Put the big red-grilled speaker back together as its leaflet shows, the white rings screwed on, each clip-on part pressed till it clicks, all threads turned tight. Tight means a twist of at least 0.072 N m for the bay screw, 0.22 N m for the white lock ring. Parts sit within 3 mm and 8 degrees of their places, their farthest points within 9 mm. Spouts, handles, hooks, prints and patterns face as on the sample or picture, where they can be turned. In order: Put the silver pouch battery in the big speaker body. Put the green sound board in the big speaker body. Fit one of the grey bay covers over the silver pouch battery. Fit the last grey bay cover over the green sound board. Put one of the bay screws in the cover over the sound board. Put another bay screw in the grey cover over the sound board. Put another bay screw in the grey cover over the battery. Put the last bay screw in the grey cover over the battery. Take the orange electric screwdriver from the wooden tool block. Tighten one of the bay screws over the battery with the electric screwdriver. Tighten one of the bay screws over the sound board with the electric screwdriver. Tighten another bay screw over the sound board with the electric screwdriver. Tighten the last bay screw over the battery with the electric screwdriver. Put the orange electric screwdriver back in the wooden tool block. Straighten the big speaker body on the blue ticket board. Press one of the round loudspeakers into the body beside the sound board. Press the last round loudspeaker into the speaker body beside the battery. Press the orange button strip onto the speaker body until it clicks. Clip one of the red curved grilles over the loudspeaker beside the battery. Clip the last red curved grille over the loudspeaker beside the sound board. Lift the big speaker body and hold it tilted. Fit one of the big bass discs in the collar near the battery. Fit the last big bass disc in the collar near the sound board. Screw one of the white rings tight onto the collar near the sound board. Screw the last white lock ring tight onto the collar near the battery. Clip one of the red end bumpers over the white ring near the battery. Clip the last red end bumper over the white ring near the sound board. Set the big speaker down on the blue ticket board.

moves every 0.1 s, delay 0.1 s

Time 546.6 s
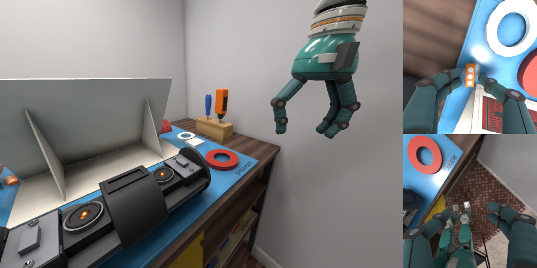C523 R552521316500600500600500492066t500458645i512541647m488541647e616459278 L372561326500600501549500587029t500524646i512478647m488477647e388489253 E491523

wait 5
L500501500
hold
hold
Lt500495500i500505500m500505500
hold
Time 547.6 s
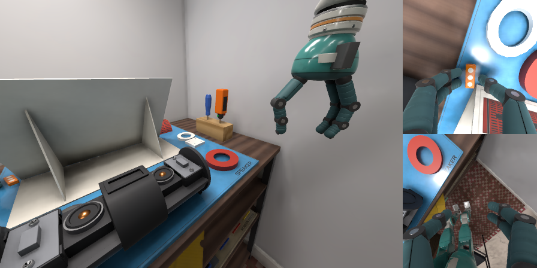C523 R552521316500600500600500492066t500458645i512541647m488541647e616459278 L372561326499600501549500587029t500524646i512478647m488477647e388489253 E491523

Lt500495500i500505500m500505500
Lt500495500i500505500m500506500
Lt500495500i500505500m500506500
Lt500495500i500505500m500507499
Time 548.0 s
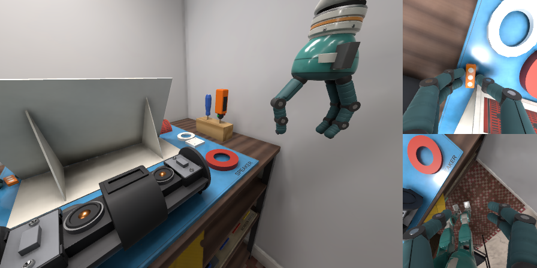C523 R552521316500600500600500492066t500458645i512541647m488541647e616459278 L372561326499600500549500587020t500518646i512483647m488479647e388489253 E491523

L501501502t500499500i500501500m500508499
Lm500507499
L500500501t500496499i500504499m500502499
Lt500492497i500506498m500504498
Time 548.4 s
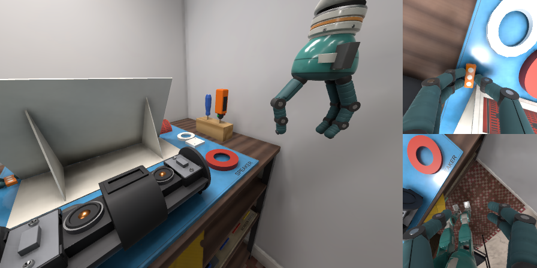C523 R552521316500600500600500492066t500458645i512541647m488541647e616459278 L372561326499600500549500587016t500517646i512484647m488484647e388489254 E491523

hold
Li500506498
hold
hold
